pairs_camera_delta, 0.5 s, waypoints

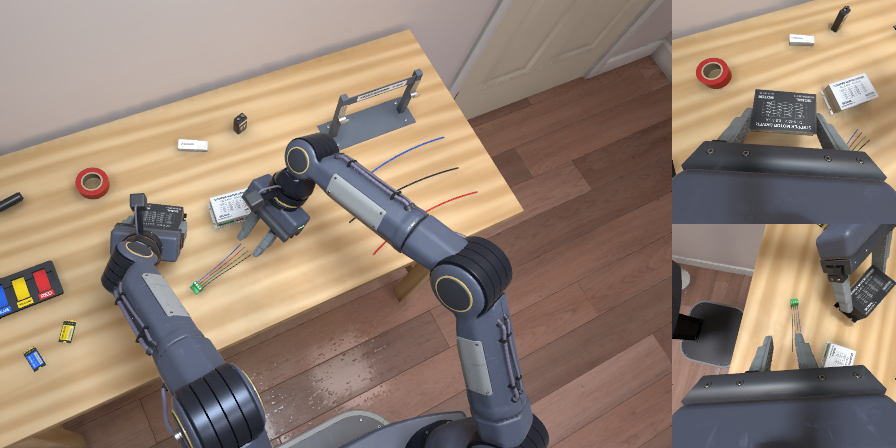R -152 32 1108, -51 63 58, -68 -71 17, 31. L -336 2 1149, -9 -31 95, 99 11 13, 86. Camera 1956, 17 -38 -91

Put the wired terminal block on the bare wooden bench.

R: position x=+0 y=+0 z=+0 rotation rx=+0.0 ry=+0.0 rz=+0.0 | L: position x=-15 y=-71 z=+41 rotation rx=+3.2 ry=-8.1 rz=-17.3 grip=-10
